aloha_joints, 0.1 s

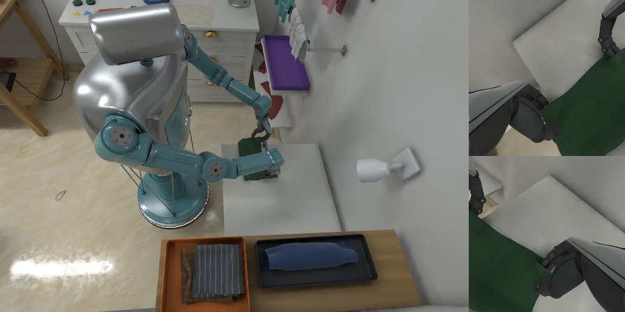R joints 61 -10 -59 32 43 -65 24, 523 23 30, -48 -1 -87, 84 26 -47, 33, tips 15 23 125, 21 71 126, 4 71 125. L joints 28 29 -33 91 33 -83 50, 454 214 31, -40 -26 -88, -85 -25 46, 33, tips 15 -23 124, 21 -71 125, 4 -71 125. Torso joints 300. Base. Camera 427 -540 1079, -5 51 -86, 97 23 8
[0.494, 0.508, -0.574, 1.593, 0.571, -1.446, 0.870, 0.34, 0.015, -0.023, 0.124, 0.021, -0.071, 0.125, 0.004, -0.071, 0.125, 1.063, -0.176, -1.029, 0.551, 0.759, -1.143, 0.416, 0.34, 0.015, 0.023, 0.125, 0.021, 0.071, 0.126, 0.004, 0.071, 0.125, 0.300, 0.000, 0.000, 0.000]

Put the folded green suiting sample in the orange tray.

[0.495, 0.507, -0.574, 1.592, 0.571, -1.446, 0.869, 0.34, 0.015, -0.022, 0.124, 0.021, -0.071, 0.125, 0.004, -0.070, 0.125, 1.068, -0.180, -1.033, 0.538, 0.767, -1.137, 0.411, 0.34, 0.015, 0.023, 0.124, 0.021, 0.071, 0.125, 0.004, 0.071, 0.125, 0.300, 0.000, 0.000, 0.000]
